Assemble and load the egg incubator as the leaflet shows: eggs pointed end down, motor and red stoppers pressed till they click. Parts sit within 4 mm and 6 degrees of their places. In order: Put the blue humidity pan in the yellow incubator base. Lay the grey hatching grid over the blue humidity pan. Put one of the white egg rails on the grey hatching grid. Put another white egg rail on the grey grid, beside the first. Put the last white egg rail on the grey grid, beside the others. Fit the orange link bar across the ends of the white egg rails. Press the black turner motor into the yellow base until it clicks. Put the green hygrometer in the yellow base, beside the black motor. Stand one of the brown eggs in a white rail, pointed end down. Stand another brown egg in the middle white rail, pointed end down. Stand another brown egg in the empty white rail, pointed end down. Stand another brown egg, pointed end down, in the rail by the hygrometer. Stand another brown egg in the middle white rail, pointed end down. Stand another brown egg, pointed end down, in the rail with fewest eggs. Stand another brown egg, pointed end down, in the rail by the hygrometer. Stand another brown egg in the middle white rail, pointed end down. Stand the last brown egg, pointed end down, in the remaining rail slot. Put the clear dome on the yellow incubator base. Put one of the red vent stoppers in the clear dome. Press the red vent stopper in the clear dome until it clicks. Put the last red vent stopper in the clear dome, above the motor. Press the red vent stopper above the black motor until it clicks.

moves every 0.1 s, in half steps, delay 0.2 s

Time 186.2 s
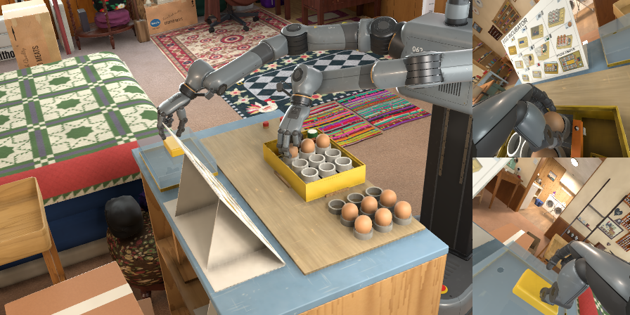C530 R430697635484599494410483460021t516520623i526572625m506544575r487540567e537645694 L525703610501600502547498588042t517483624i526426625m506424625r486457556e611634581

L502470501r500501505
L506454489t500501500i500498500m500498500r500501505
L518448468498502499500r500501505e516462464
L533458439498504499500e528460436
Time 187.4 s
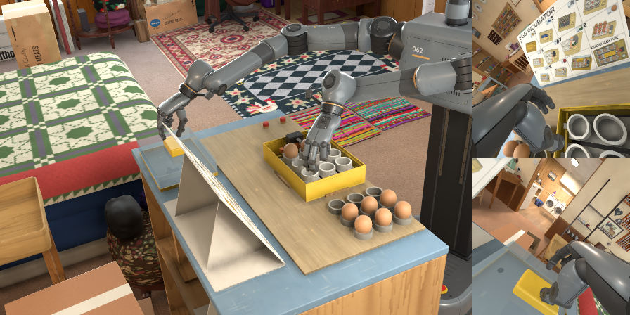C530 R430697635484599494410483460021t516520623i526572625m506544575r487540567e537645694 L545697571501600500554499584053t517488624i527419625m506418625r487460567e637623544

L551522400500506500500e576504456
L542520421500504500500e562506467
L527516450e538506481
L514512476e516504492
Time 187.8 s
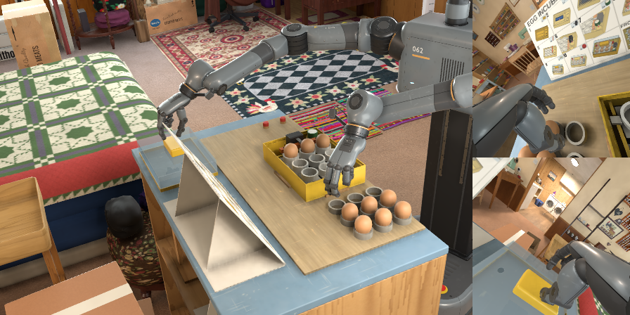C530 R430697635484599494410483460021t516520623i526572625m506544575r487540567e537645694 L557702548501600500558500581053t517488624i527419625m506418625r487460567e653624533

hold
L500500500500502500500
hold
L500500500
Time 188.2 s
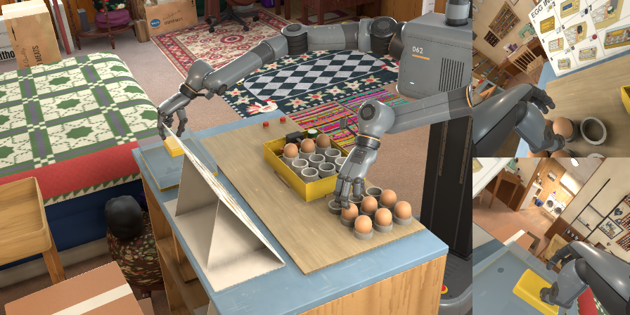C530 R430697635484599494410483460021t516520623i526572625m506544575r487540567e537645694 L559704543501600500559500581053t517488624i527419625m506418625r487460567e655625532

L500506500
L500518500
L500530500
L500540500
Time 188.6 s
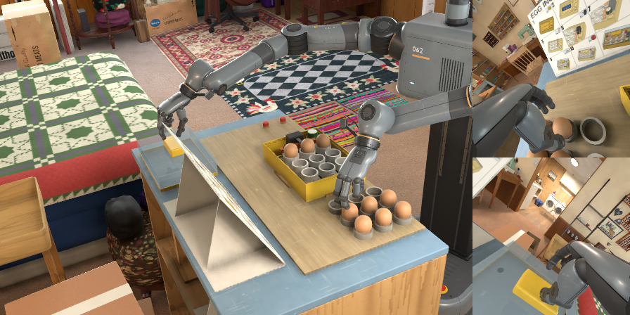C530 R430697635484599494410483460021t516520623i526572625m506544575r487540567e537645694 L559705543501600500559500580053t517488624i527419625m506418625r487460567e655626532

L501538498t500495500i500505500m500505500
L501530498
L500520500t500495500i500505500m500505500
Lt500496500i500505500m500505500
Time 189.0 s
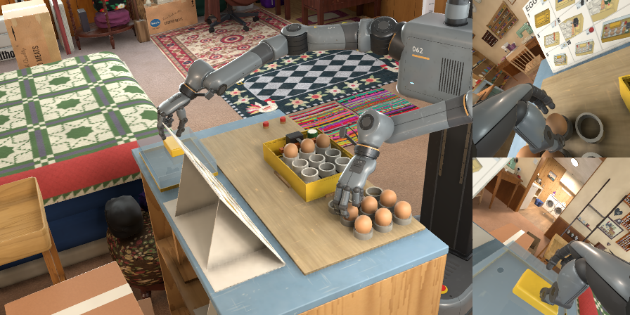C530 R430697635484599494410483460021t516520623i526572625m506544575r487540567e537645694 L559713543501600500559499580049t517486624i526421625m506420625r487460567e653630532

Lt500496500i500505500m500505500
Lt500496500i500505500m500505500
Lt500501500i500505500m500502500
Lt500498499i500501499
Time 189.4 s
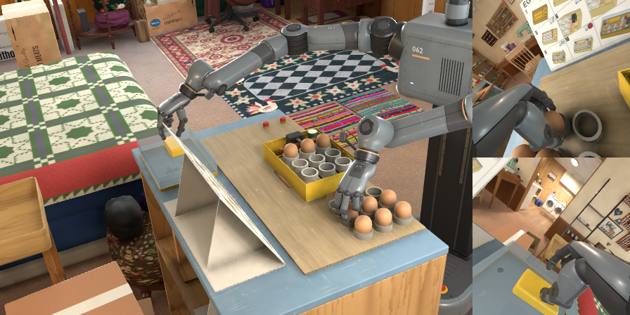C530 R430697635484599494410483460021t516520623i526572625m506544575r487540567e537645694 L559715543501600500559499580039t517482624i526427625m506426625r487460567e653631532

Lt501493499i500502500m500503499r500500499
Lt501487498i500503499m500504498r500500497
Li500504499m500505498
L500490500t501489498i500506499m500506498r500500497
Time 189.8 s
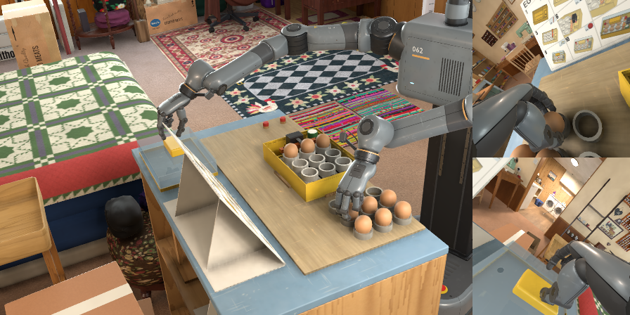C530 R430697635484599494410483460021t516520623i526572625m506544575r487540567e537645694 L559715543501600500559499580038t517482623i526428625m506427625r487460566e653631532

L500472500r500500497e504480501
L502446501r500500497e508464503
L502418504r500500497
L500416528
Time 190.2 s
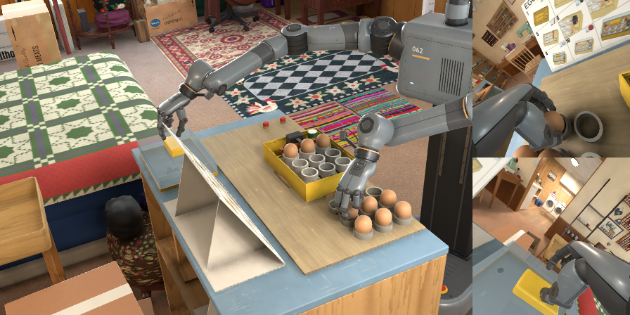C530 R430697635484599494410483460021t516520623i526572625m506544575r487540567e537645694 L559711543501600500559499580036t517480623i526428625m506427624r487460562e654627532

L498436570r500499497
L496464602e461478523
L493480615e448482530
L494488617r500499498e443490534
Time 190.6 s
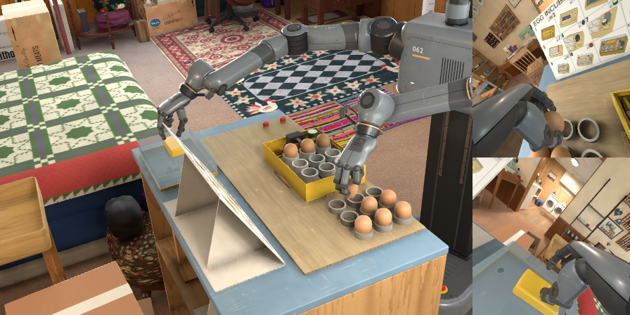C530 R430697635484599494410483460021t516520623i526572625m506544575r487540567e537645694 L559696553500600500559500581036t517481623i526428625m506427624r487459559e652620535

L495492619e439496538
L495492619501500498500e436496546
L495494619e436496552
L495496616e438498556
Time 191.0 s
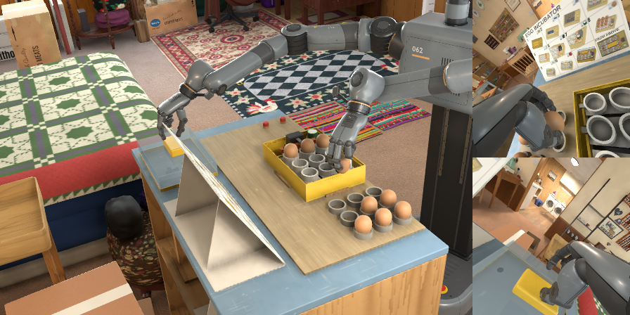C530 R430697635484599494410483460021t516520623i526572625m506544575r487540567e537645694 L558693578501600500559500581036t517481623i526428625m506427624r487458557e639619543

L496496614e440500560
L497508594e449506554
L498528557e465514538
L499540527503500500500
